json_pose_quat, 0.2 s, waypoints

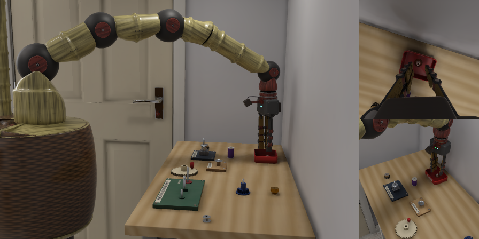R 803 -271 60, 1 -1 -100, -42 -91 0, 35. Base. Camera -414 -1369 453, 58 79 -18, 81 -59 0
{"arm": {"position": [0.803, -0.271, 0.060], "rotation": [0.002, 0.976, -0.216, 0.005], "gripper": 0.035}, "base": [0.000, 0.000, 0.000]}

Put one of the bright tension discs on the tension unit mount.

{"arm": {"position": [0.755, -0.266, 0.116], "rotation": [0.011, 0.972, -0.223, 0.070], "gripper": 0.038}}
